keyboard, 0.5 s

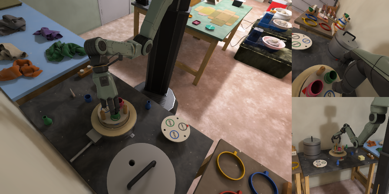R -115 587 425, 0 100 0, 34 0 -94, 61, tips 19 16 149, 31 96 150, 8 97 150, -13 49 80. Base. Camera 816, 6 78 63, 100 -8 0

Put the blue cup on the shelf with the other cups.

> a63 r5 w56 e14
